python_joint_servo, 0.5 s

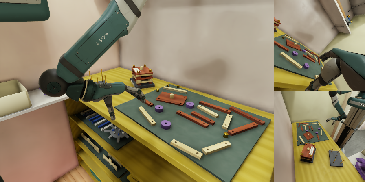R joints 33 97 133 -115 3, 308 -140 137, 41 -23 -88, 72 -51 47, 96, tips 15 -12 123, 21 106 124, 4 106 125. Torso joints 940. Base. Camera -50 -462 424, 72 56 -42, 61 -79 -1
arm.servo_j([0.573, 1.696, 2.316, -2.010, 0.044])
arm.gripper.move(0.096)
arm.move_thumb(0.015, -0.012, 0.123)
arm.move_index(0.021, 0.106, 0.124)
arm.move_middle(0.004, 0.106, 0.125)
torso.move(0.940)
base.move(0.000, 0.000, 0.000)

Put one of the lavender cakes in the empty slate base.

arm.servo_j([0.576, 1.699, 2.317, -2.016, 0.044])
base.move(0.051, 0.000, 0.015)
